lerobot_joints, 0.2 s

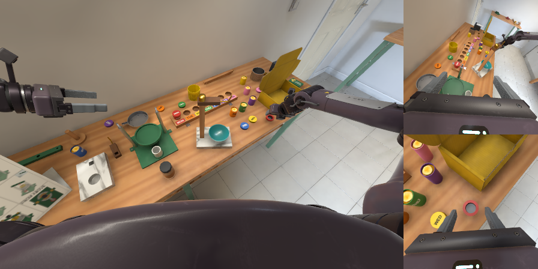R joints 90 58 -119 76 -37 -11 -56, 628 -442 66, 48 -14 -86, -26 -96 0, 66. L joints -35 73 60 118 -67 32 -100, 449 307 367, 48 -70 -53, -72 -66 22, 110. Torso joints 809. Base. Camera 125 -3 657, 54 -2 -84, -4 -100 0
{"right_j1.pos": 89.9, "right_j2.pos": 57.7, "right_j3.pos": -119.4, "right_j4.pos": 76.1, "right_j5.pos": -36.5, "right_j6.pos": -11.0, "right_j7.pos": -55.6, "right_grip.pos": 60, "left_j1.pos": -34.7, "left_j2.pos": 73.5, "left_j3.pos": 59.7, "left_j4.pos": 118.3, "left_j5.pos": -66.6, "left_j6.pos": 31.6, "left_j7.pos": -99.6, "left_grip.pos": 100, "t1.pos": 809.4, "forward.pos": 0.0, "left.pos": 0.0, "turn_left.pos": 0.0}

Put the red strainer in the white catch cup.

{"right_j1.pos": 87.9, "right_j2.pos": 56.0, "right_j3.pos": -119.4, "right_j4.pos": 73.4, "right_j5.pos": -34.8, "right_j6.pos": -10.3, "right_j7.pos": -55.8, "right_grip.pos": 60, "left_j1.pos": -34.7, "left_j2.pos": 73.6, "left_j3.pos": 59.6, "left_j4.pos": 118.3, "left_j5.pos": -66.6, "left_j6.pos": 31.6, "left_j7.pos": -99.6, "left_grip.pos": 100, "t1.pos": 809.4, "forward.pos": 0.1, "left.pos": -0.2, "turn_left.pos": 0.0}
